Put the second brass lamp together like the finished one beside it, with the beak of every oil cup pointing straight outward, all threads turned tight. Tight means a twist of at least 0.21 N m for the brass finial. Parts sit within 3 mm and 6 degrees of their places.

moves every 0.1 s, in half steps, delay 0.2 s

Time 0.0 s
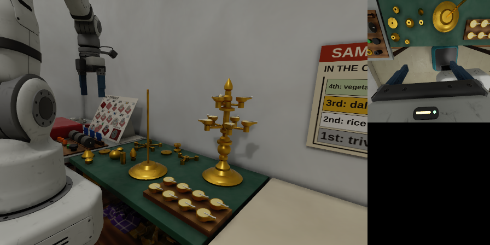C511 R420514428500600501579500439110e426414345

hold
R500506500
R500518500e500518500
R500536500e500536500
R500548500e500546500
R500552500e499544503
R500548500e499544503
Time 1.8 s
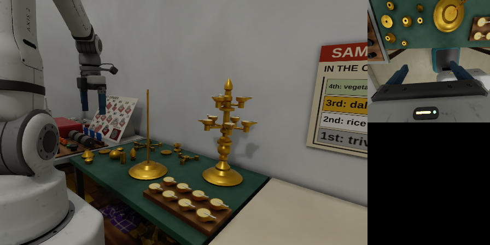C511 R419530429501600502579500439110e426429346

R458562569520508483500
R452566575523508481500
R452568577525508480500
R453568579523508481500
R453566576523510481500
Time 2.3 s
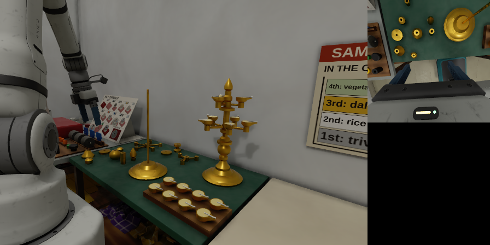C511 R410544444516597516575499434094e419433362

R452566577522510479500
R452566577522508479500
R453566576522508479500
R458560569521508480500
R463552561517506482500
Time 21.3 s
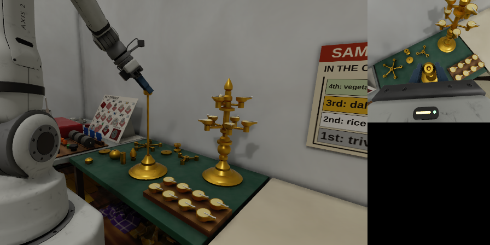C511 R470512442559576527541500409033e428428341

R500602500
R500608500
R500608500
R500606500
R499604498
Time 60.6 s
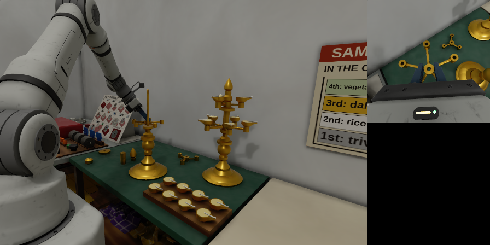C511 R460546491560577521533501406027e425455401

R514414421500492500500
R514414421500492500500
R514414421500492500500
R516414419500492500500
R516414419499494498500
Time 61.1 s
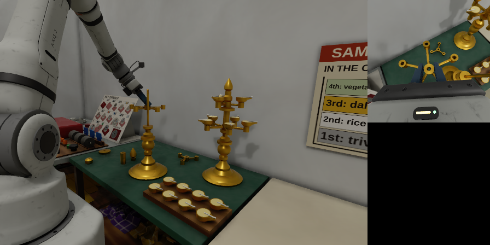C511 R464524470559577526540500408027e427438375

R515416418499494498500
R514422421500492500500
R515434429500494500500
R512450443500496500500
R507472462499496498500
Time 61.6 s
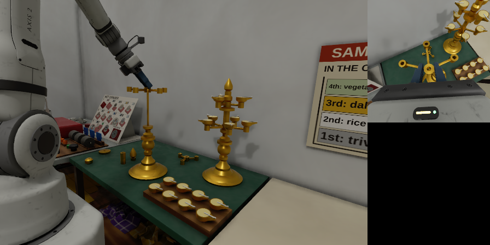C511 R468504449557577530547500412027e428429347

R506490475
hold
R501498497
hold
hold
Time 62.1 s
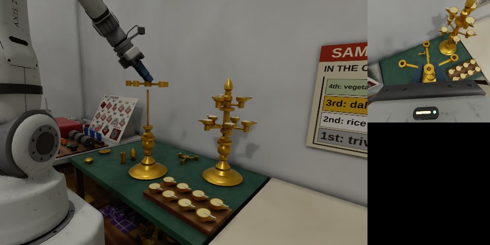C511 R470499442556577531548500413027e427428335

R497500499502500499500
R498504501
R499508498
R499510498
R499510498
R500508500
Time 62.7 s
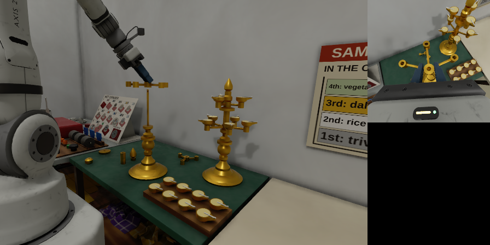C511 R469501442557576531548500412027e427428335

R500508500
R500508500
R499506498
R499502498
hold
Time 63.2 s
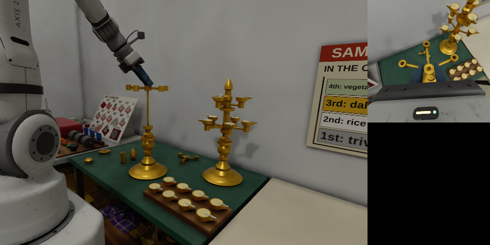C511 R469504442557576531548500412027e427428336

hold
hold
hold
R499498498
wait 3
R499518498
R499540498
R500568500
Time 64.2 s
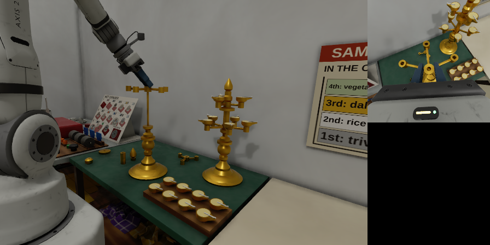C511 R469504442557576531548500413027e427428336

R500586500
R499596498
R499596498
R499580498
R499560498
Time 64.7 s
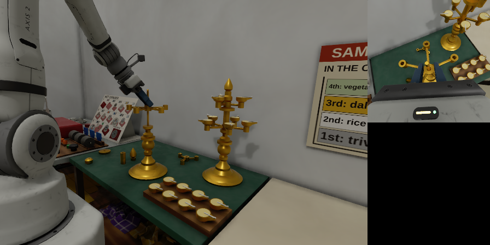C511 R469525442557576531548500412027e428429345

R499536498
R499522498
R499510498
R499504498500500500515
hold
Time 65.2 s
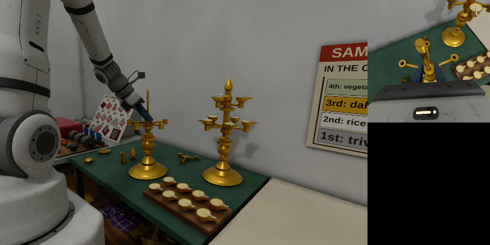C511 R469538442557576531548500413027e429431355

hold
hold
hold
hold
hold
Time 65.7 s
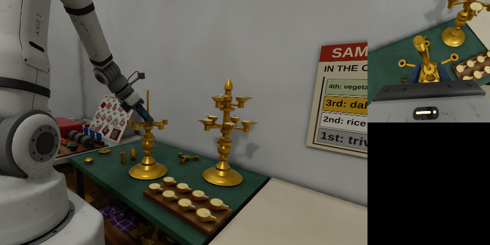C511 R469538442557576531548500413042e429431355

hold
R488488496
R475476490
R460472489500502500500
R451480497500504500500
R453490522500504500500
R459498544500502500497
R467508568
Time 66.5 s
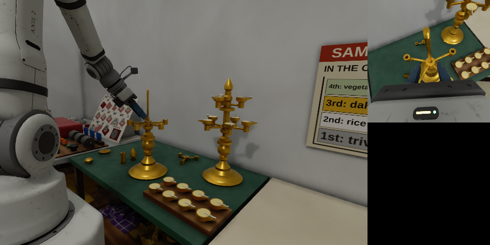C511 R462534440557576531547500412042e427430351

R468516581
R469530578499500503500
R469546564
R467566542
R464582525
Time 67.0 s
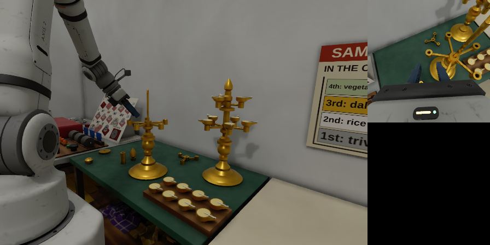C511 R452537457557577530546500411039e424434367

R460592508500500500500
R460596497500502500500
R461592491502502499500
R467580492502502499500
R477560493
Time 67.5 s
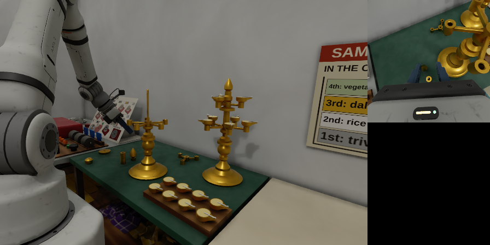C511 R443558463557577529545500411039e418443385

R483540496
R492520498
hold
hold
hold
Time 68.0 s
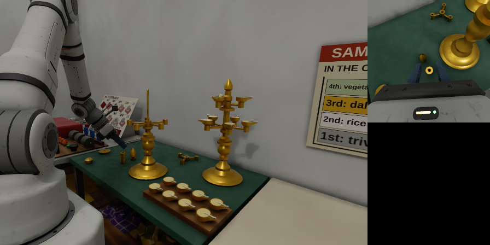C511 R437572461558576529545500410039e413450394

R502518499
R502538499
R500552500
R500552500
R499544498
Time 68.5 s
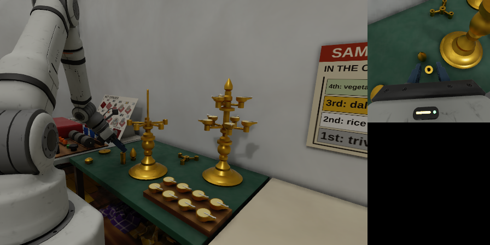C511 R437577461558576529545500411039e413452396

R500532500
R500516500
hold
hold
R500500500500500500471
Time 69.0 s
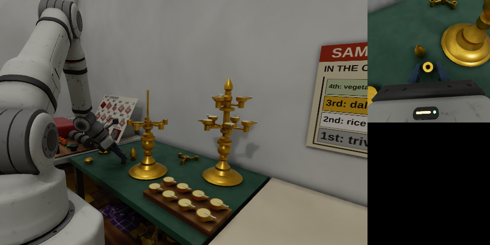C511 R437586461558576529545500411039e411459403

hold
hold
hold
hold
hold
hold
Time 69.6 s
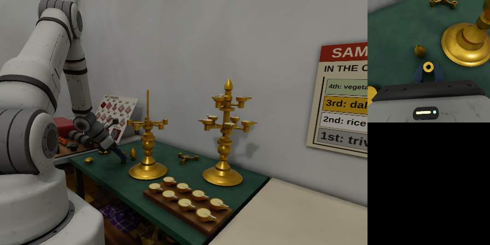C511 R437586461558576529545500410023e411459403

hold
R500480500
R502460499
R503434498500502500500
R507418496
R510402494499502498500
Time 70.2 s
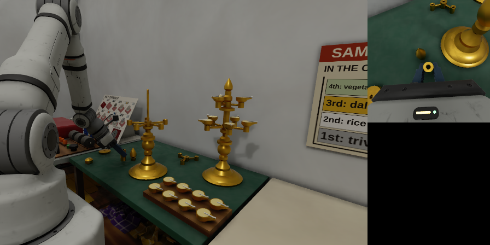C511 R437581461558576529545500411022e412456400

R515396490501502497500
R520394490502504499500
R526394489
R529396486500502500500
R532398483
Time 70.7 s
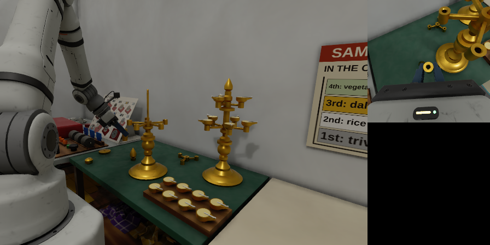C511 R441555459559576528542501409022e417443384

R535400481
R539400476
R540402473
R540402473
R542404474
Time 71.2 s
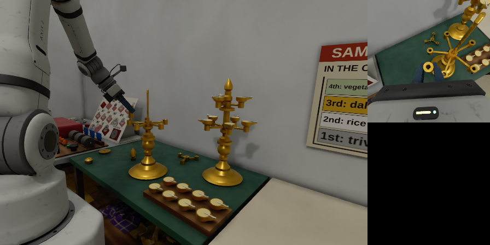C511 R450529454559576528542500409022e423433363

R542404474
R545410470
R546418469
R546438471
R539458476
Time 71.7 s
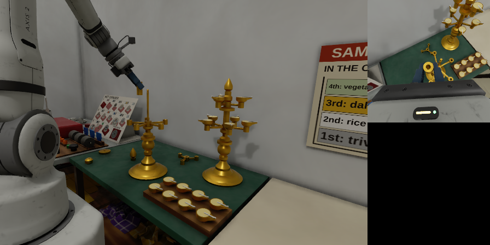C511 R461505446559576528542500409022e427429344

R529482482
R519498488
R507504496498500501500
R502502499
hold
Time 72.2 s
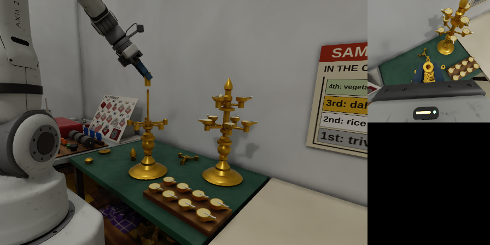C511 R469498441559576527542500409022e427428336

hold
hold
R498504501
R498508501
R500510500
R500510500
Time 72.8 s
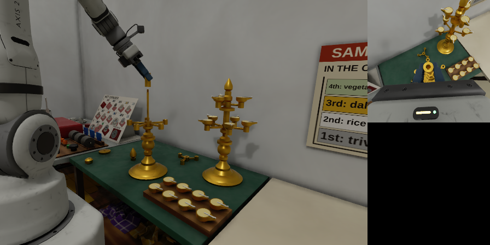C511 R469499441558577527542500409022e427428336

R500510500
R500512500
R500512500
R500510500
hold
